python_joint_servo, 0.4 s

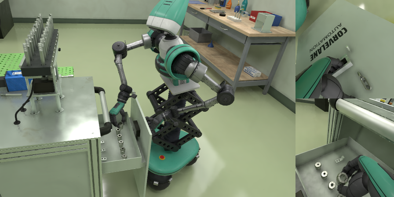R joints 89 4 -113 92 -146 42 -82, 421 202 156, -16 30 -94, 89 46 -1, 19, tips 15 25 124, 21 62 126, 4 56 125, -12 53 122, -28 55 109. L joints -51 28 -16 126 80 31 113, 284 221 158, 97 1 23, -23 0 97, 78, tips 15 0 125, 21 -93 125, 4 -93 125, -12 -94 122, -27 -92 108. Torso joints 167. Camera 602 1276 1041, -26 -81 -53, -96 26 8
right.servo_j([1.557, 0.078, -1.970, 1.609, -2.556, 0.742, -1.433])
right.gripper.move(0.019)
right.move_thumb(0.015, 0.025, 0.124)
right.move_index(0.021, 0.062, 0.126)
right.move_middle(0.004, 0.056, 0.125)
right.move_ring(-0.012, 0.053, 0.122)
right.move_little(-0.028, 0.055, 0.109)
left.servo_j([-0.896, 0.485, -0.275, 2.193, 1.394, 0.539, 1.974])
left.gripper.move(0.078)
left.move_thumb(0.015, 0.000, 0.125)
left.move_index(0.021, -0.093, 0.125)
left.move_middle(0.004, -0.093, 0.125)
left.move_ring(-0.012, -0.094, 0.122)
left.move_little(-0.027, -0.092, 0.108)
torso.move(0.167)

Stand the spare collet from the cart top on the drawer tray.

right.servo_j([1.375, -0.036, -2.013, 1.195, -2.564, 0.497, -1.574])
right.gripper.move(0.004)
right.move_thumb(0.017, 0.042, 0.120)
right.move_index(0.020, 0.050, 0.122)
right.move_middle(0.004, 0.049, 0.122)
left.servo_j([-0.908, 0.488, -0.272, 2.204, 1.391, 0.548, 1.979])
left.gripper.move(0.063)
left.move_thumb(0.015, -0.001, 0.125)
left.move_index(0.021, -0.080, 0.126)
left.move_middle(0.004, -0.085, 0.125)
left.move_ring(-0.012, -0.092, 0.122)
left.move_little(-0.025, -0.084, 0.110)
